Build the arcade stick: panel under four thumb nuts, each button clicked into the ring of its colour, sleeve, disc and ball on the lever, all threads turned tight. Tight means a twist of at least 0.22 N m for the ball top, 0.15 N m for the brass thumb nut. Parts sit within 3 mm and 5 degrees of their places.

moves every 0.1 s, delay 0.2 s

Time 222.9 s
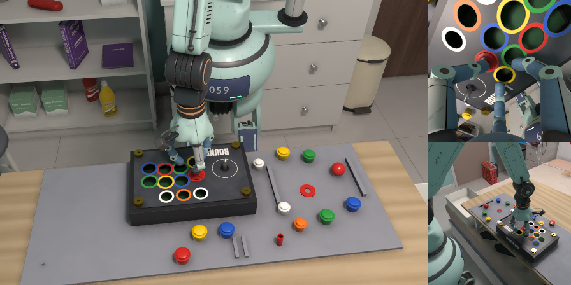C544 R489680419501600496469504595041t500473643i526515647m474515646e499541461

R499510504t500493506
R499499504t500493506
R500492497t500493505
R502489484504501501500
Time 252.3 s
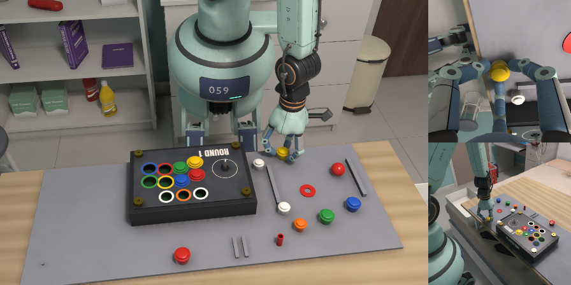C544 R545691440500600500452500412032t500476647i520511647m478513647e532545461

Rt500505498i493496497m507496497
Rt500508496i489493494m511494494
Rt500507497i490494495m509495496
R500498500t500506497i492496496m507496497
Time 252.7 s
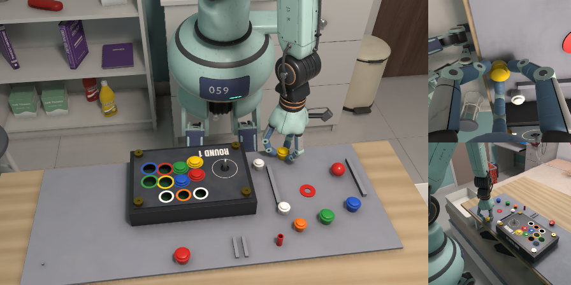C544 R545691440500600500452500412029t500478647i519511647m480512646e532545461

R500486499500499500500t500505498
R499472499500498500500
R495457498500498500500
R489451495501497500500
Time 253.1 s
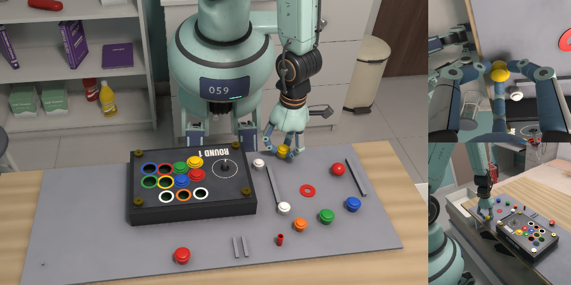C544 R545685440500600500453500412029t500478646i519511646m479512646e530541465

R473460488501496500500t500507498i492495497m509496497
R457475480500496500500t500507497i490495496m510496496
R448488475500496500500t500508496i489494495m511495495
R445494474500495501500t500508497
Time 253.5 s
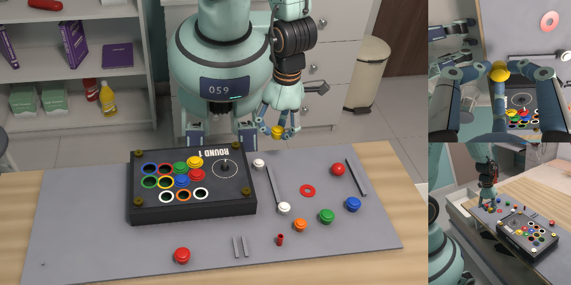C544 R534669435501600500458500409029t500478646i519511646m480512646e519531476

R444497475500495501500
R443497475500496501500
R444497475500496501500
R444497474500496501500
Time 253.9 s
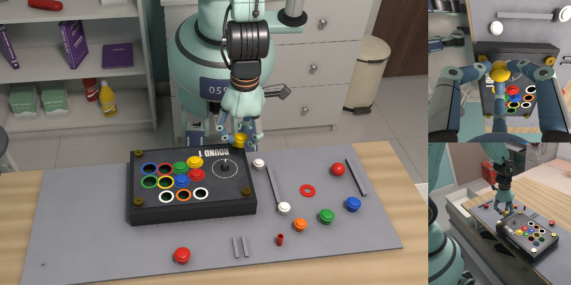C544 R510666424501600500464501407029t500478646i519511646m480512646e509532473

R443497474500496502500
R444499475500496502500
R448507476500496501500
R455516479500497501500
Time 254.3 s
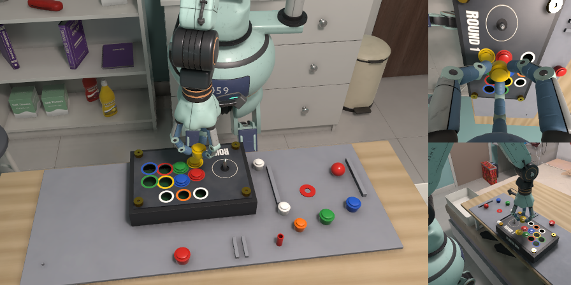C544 R487665414500600501470501405029t500478646i519511646m480512646e500536468

R472523487499498501500
R488524495499498501500
R497516499
Rt500505498i492496497m507497497
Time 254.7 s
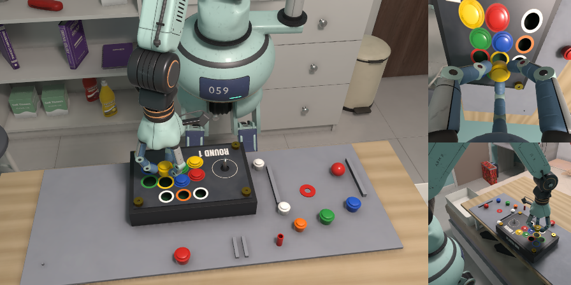C544 R474673408500600500474500403029t500478646i519511646m480512646e492544460

hold
hold
R501506500
R502511501
R501514501
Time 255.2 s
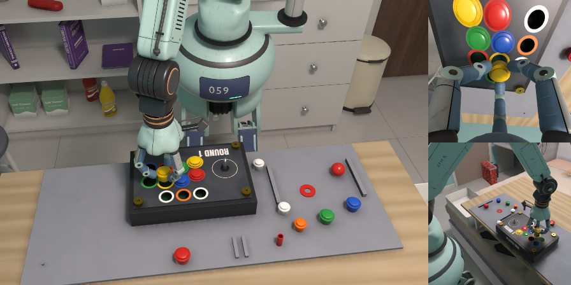C544 R474675408500600500474500403029t500478646i519511646m480512646e492545458

R500513500
R500508500
hold
hold
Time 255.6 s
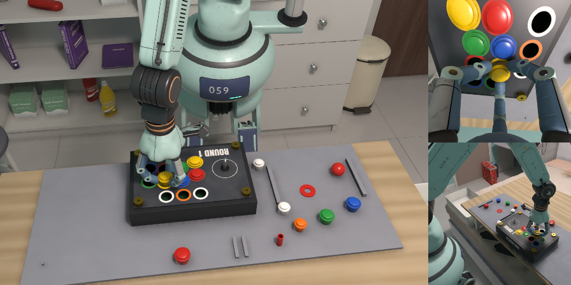C544 R474680408500600500474500403029t500478646i519511646m480512646e491547456

hold
Rt500503499i496498499m504498499
Rt500501500i499500500m501500500
Rt500498500i502501500m498501500
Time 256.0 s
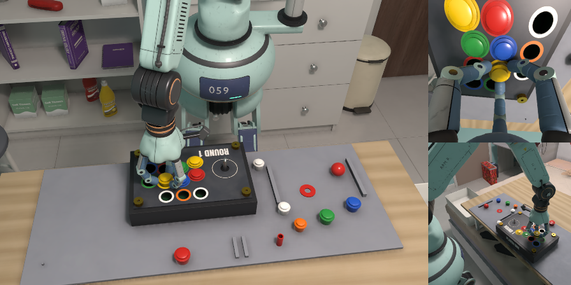C544 R474680408500600500474500403029t500478646i519511647m480512646e491547456

Rt500496500i504502500m496502500
Rt500493500i506503500m494503500
Ri505503500
Rm498501500
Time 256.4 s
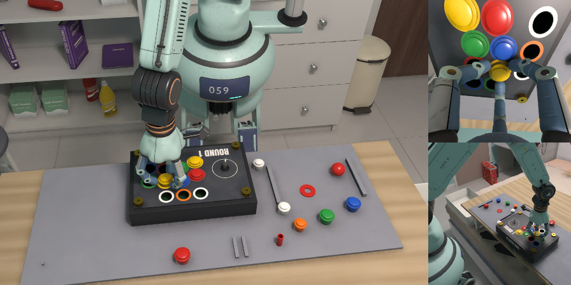C544 R474680408500600500474500403037t500474646i523513647m476514646e491547456

hold
R499496497
R497490492
R496490486
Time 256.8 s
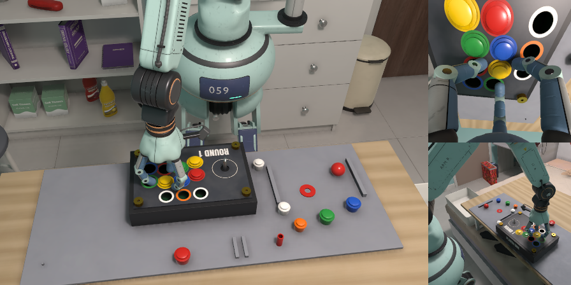C544 R474680407500600500474500403044t500470647i526515647m474516647e492547456

R494497482
R495506485
R497512492
R500514498
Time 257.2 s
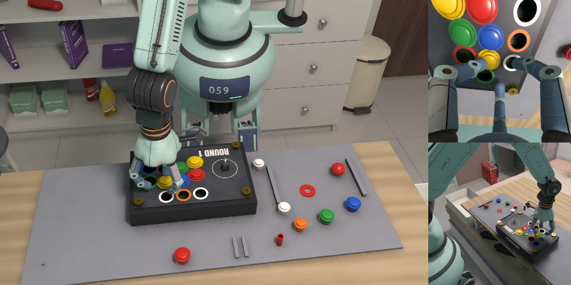C544 R472678401500600500474500403044t500470646i526515647m474515647e491550454

R500518499
R500518498
Rt500500503
R499517497
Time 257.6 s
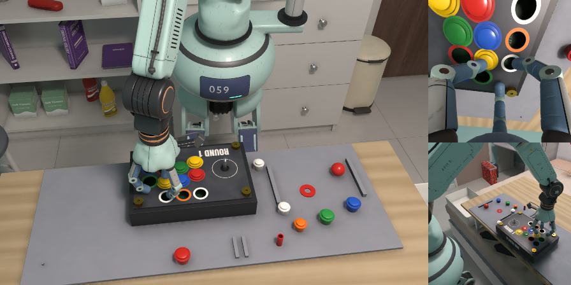C544 R472679401500600502474502403044t500471644i526515647m474515647e490551453

Rt500499504
Rt500499504
R500511497t500499504
R500499497t500499505
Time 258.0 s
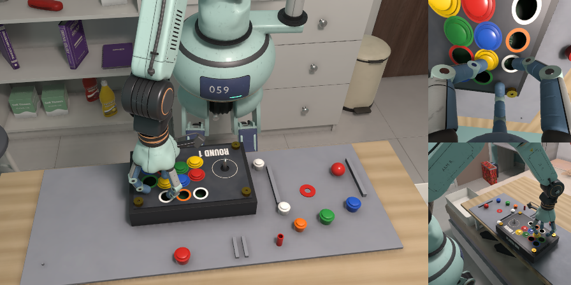C544 R472679401501600503474503403044t500471645i526515647m474515647e490552452

R502493491t500499504
R507492480
R514496466t500500499
R519504453t500500497
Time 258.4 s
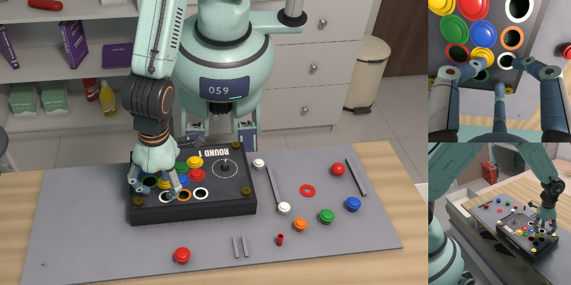C544 R473677397500600501474501403045t500470650i526515647m474515647e491551453

R521510445
R522513443499501500500t500500498
R519515453
R512518471
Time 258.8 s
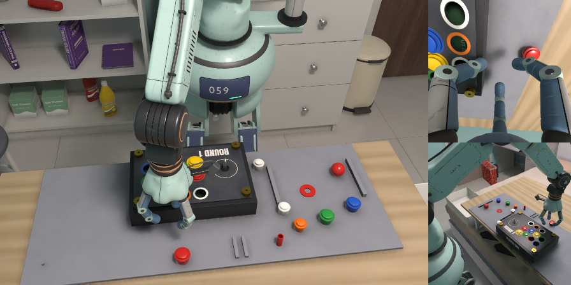C544 R481680375500600501474501404044t500470647i526515647m474515647e495564442

R506515485
R502508494
hold
hold
